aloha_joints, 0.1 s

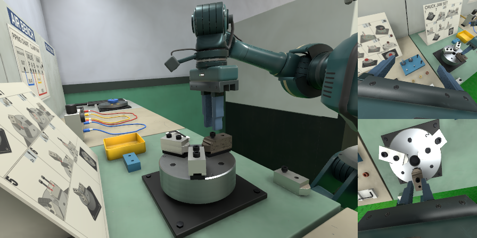R joints 112 17 -99 85 -69 90 51, 471 -36 151, -1 1 -100, 25 -97 -1, 22. L joints 55 78 -2 127 -87 90 17, 393 318 318, 76 -25 -60, -40 -91 -13, 110. Torso joints 317. Base. Camera 624 343 263, -19 -95 -24, -98 21 -6
[0.966, 1.362, -0.030, 2.218, -1.515, 1.573, 0.299, 1.00, 1.949, 0.304, -1.723, 1.476, -1.201, 1.569, 0.895, 0.20, 0.317, 0.000, 0.000, 0.000]

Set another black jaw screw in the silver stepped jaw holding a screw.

[0.964, 1.363, -0.028, 2.218, -1.515, 1.572, 0.299, 1.00, 1.928, 0.314, -1.737, 1.503, -1.228, 1.536, 0.911, 0.20, 0.317, 0.000, 0.000, 0.000]
